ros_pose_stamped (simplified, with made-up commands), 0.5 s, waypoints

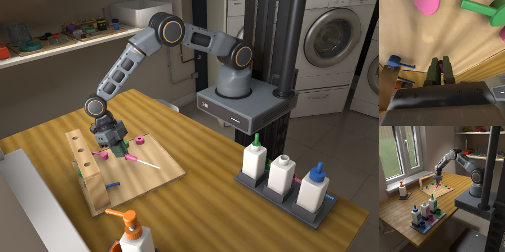R 588 -48 63, -12 30 -95, -90 -43 -2, 9. Base. Camera 849 693 647, -51 -66 -55, -77 64 -5
pose: {position: {x: 0.5877, y: -0.0484, z: 0.0631}, orientation: {x: -0.835, y: 0.526, z: 0.132, w: 0.098}}
gripper: {position: 0.0095}
base: {forward: 0.0000, left: 0.0000, turn_left: 0.000}

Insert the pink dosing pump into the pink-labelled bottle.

pose: {position: {x: 0.5322, y: 0.1163, z: 0.1539}, orientation: {x: -0.906, y: 0.393, z: -0.103, w: 0.117}}
gripper: {position: 0.0069}
